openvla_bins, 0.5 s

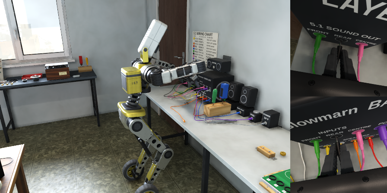R 441 -93 1912, 57 70 44, 33 30 -90, 9. L 385 -157 2379, 57 69 44, 33 30 -90, 8. Base. Camera 698, -4 -94 -33

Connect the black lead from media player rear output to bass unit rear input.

134 127 130 128 128 128 0 134 127 130 128 128 128 0 128 128 128
